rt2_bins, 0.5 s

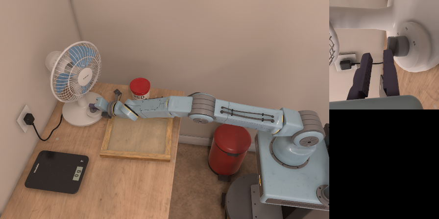R 934 -86 953, 94 -18 -27, -32 -28 -91, 18. Base. Camera 522 674 1945, 7 -62 -78, -99 -12 0

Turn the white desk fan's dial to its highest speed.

0 129 134 129 189 118 108 190 128 128 128
